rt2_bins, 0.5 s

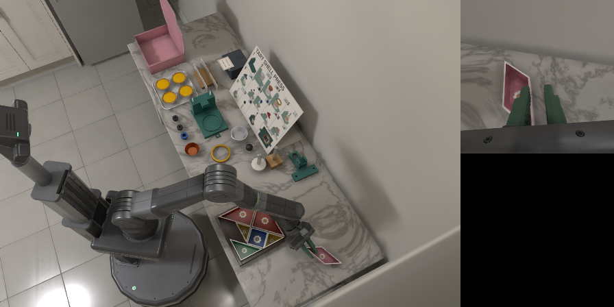R 769 -24 78, 64 -49 -59, -61 -79 -1, 18. Base. Camera 524 -374 1549, -9 45 -89, 99 14 -2

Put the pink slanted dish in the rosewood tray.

0 147 125 115 125 127 137 214 128 128 128
